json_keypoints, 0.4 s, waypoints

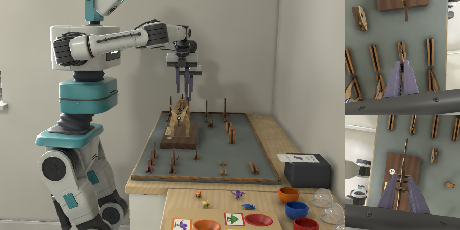R 404 178 197, -2 25 -97, 100 7 0, 24. L 408 410 121, 0 0 -100, -100 -10 0, 6. Base. Camera 612 -1636 466, -13 97 -20, 99 14 1
{"right": {"points": [406.1, 147.2, 312.8, 381.9, 176.0, 196.7, 426.2, 179.2, 196.7]}, "left": {"points": [408.2, 410.7, 241.0, 395.6, 409.1, 121.0, 421.2, 411.6, 121.0]}, "base": [0.0, 0.0, 0.000]}

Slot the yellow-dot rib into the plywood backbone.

{"right": {"points": [391.2, 1.3, 338.6, 367.6, 24.6, 221.2, 411.8, 27.8, 221.3]}, "left": {"points": [408.3, 328.3, 329.3, 400.0, 322.9, 209.3, 416.9, 333.6, 209.3]}}
